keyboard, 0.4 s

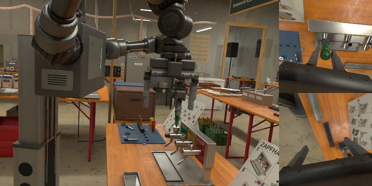R 86 117 623, 0 100 0, 100 0 8, 110. L 218 271 1216, 0 100 0, 0 0 -100, 35. Base. Camera 1287, 1 15 99, 100 -7 0

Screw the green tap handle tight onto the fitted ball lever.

L> a1 q51
